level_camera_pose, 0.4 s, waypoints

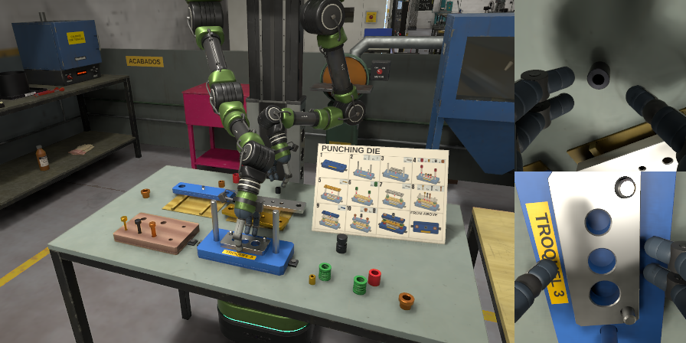R -48 605 913, -6 100 4, 35 -1 94, 68, tips 0 -43 145, 12 42 147, -12 42 147. L 67 605 1299, -5 100 7, 56 9 -83, 40, tips 0 29 146, 12 -28 146, -12 -28 146. Base. Camera 1540, -1 40 92, 100 2 0
R488651478494600504535499594068t500500500i500500500m500500500 L517651575495600507556509417040t500500500i500500500m500500500 B500500500

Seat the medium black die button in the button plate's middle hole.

R488646478500600500535500594068
